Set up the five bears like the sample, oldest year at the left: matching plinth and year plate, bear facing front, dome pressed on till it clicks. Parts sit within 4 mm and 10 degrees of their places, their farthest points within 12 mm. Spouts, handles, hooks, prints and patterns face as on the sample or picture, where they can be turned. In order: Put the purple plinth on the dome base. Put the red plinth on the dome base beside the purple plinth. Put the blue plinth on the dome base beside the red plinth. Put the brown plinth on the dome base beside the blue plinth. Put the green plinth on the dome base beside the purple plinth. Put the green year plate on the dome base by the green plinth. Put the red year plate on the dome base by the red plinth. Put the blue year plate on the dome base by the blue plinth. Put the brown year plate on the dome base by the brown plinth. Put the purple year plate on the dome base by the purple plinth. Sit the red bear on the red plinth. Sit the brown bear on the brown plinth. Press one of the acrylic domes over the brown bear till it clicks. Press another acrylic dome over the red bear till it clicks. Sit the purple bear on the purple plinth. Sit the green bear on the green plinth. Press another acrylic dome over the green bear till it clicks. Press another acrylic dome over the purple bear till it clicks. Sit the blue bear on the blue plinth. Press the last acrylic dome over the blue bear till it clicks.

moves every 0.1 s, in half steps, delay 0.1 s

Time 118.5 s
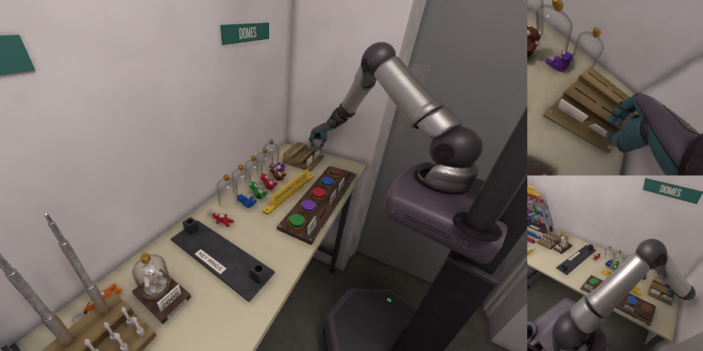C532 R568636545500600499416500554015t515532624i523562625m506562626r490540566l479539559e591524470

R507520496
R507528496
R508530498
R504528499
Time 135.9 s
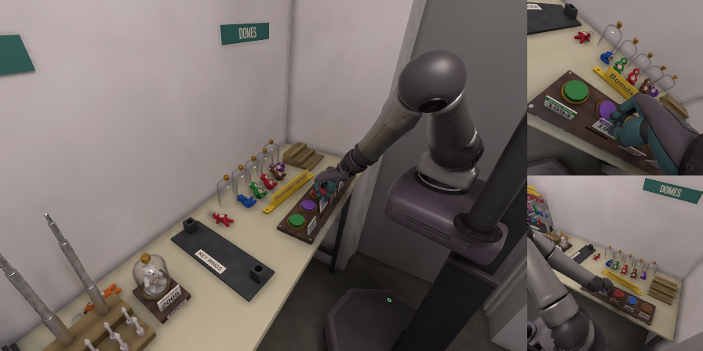C532 R555637435504600498418505557000t515542623i524553625m507553625r490543556l478542551e571518365

hold
R502504500500498500500
hold
hold
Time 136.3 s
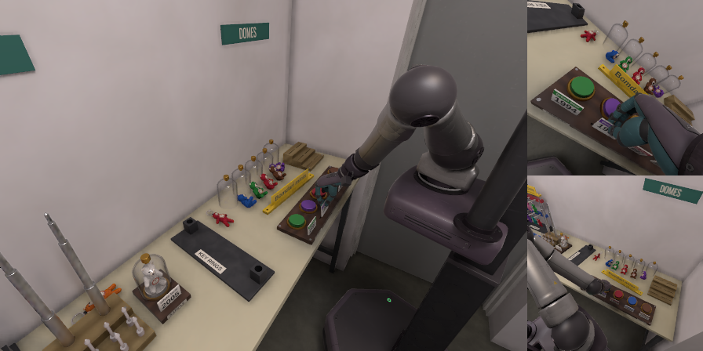C532 R555639434504600498417505555000t515542623i524553625m506553625r490543556l478542551e568524363

R504500497504500507500
R505502497507502515500
R507504495510502520500
R507504495511504522500
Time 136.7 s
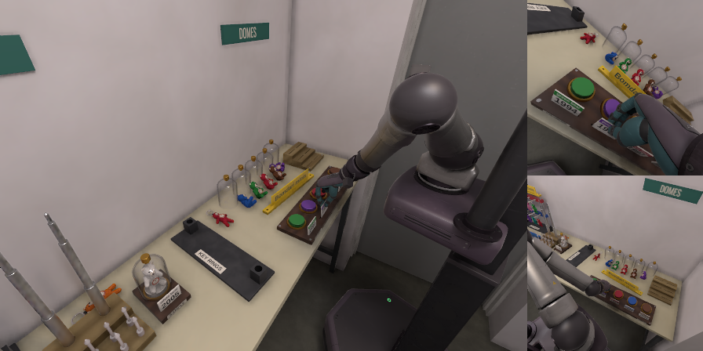C532 R555640434500600500417500555000t515542623i524553625m506553625r490543556l478542551e568526361

R505506497508502519500
R506510499
R504516501
R502520502
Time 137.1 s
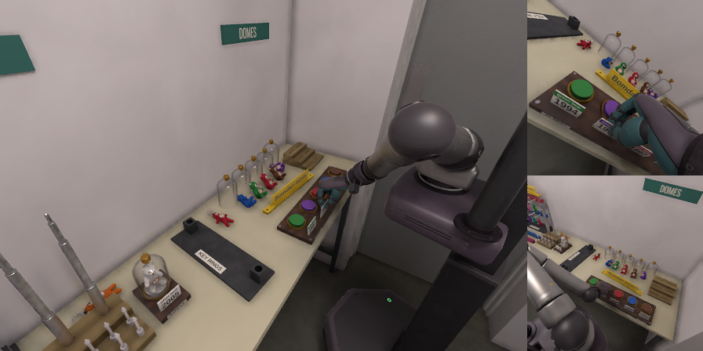C532 R556641433491600504418490556000t515542623i524553625m506553625r490543556l478542551e567536354

hold
hold
hold
hold
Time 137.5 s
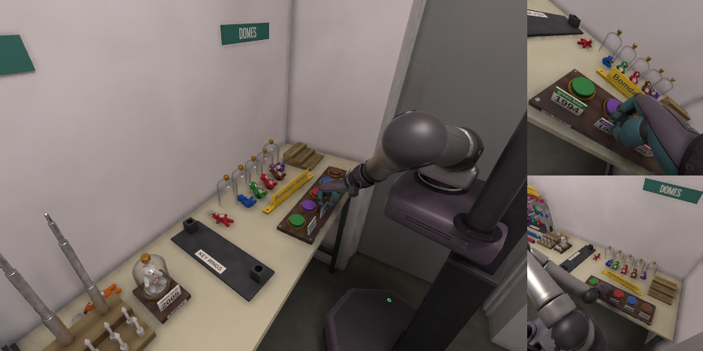C532 R556643433491599504418490556000t515542623i524553625m506553625r490543556l478542551e565540354

hold
hold
R502500502
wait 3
R502498502t503525489i496486494m499485492
Rt500501500i500499500m500499500
R502496502t500498500i500502500m501502500
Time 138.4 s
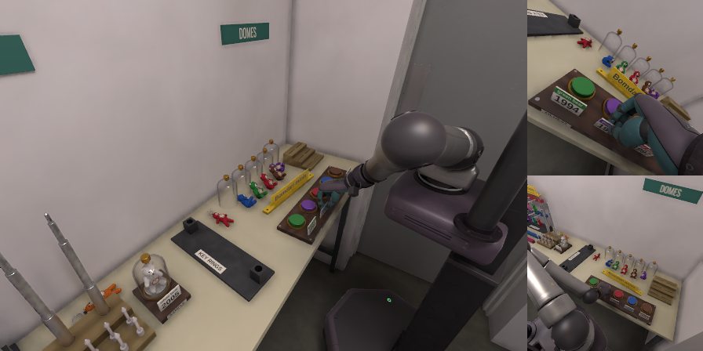C532 R556643433491599504418490556000t514542624i523554625m504553625r490543556l478542551e565540354

R502494502t501497499i501504500m503504500
R502488502t501492499i500509499m501509499r500499502l500499501
R502482500t501491500i500509500r500497503l501497503e513480495
R502476500t500494501i500504500m500504500r500498506l501498505
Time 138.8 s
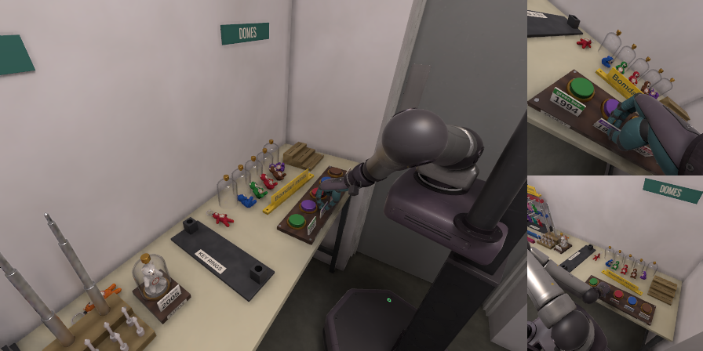C532 R556642434491599504418490556013t515534623i524562625m506562625r490541557l478540552e566538354

R502474500r500499504
R502480502r500500503
Rr500500502l500500502
Rr500500502
